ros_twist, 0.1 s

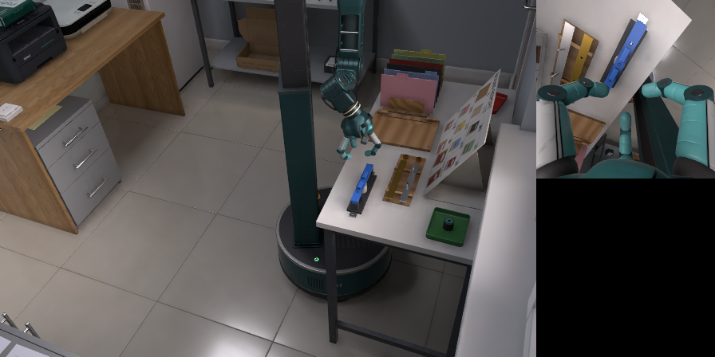R 75 -308 925, 0 0 -100, -94 34 0, 52, tips 0 -34 139, 29 17 139, -29 17 139. Base. Camera -29 -1585 1986, -11 74 -67, 99 5 -11

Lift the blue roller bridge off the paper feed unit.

twist: {linear: {x: 0.000, y: 0.002, z: -0.084}, angular: {x: 0.00, y: 0.00, z: 0.00}}
gripper: {position: 0.052}
thumb: {thumb_x: 0.000, thumb_y: 0.000, thumb_z: 0.000}
index: {index_x: 0.000, index_y: 0.000, index_z: 0.000}
middle: {middle_x: 0.000, middle_y: 0.000, middle_z: 0.000}
cmd_vel: {linear: {x: 0.000, y: 0.000}, angular: {z: 0.00}}
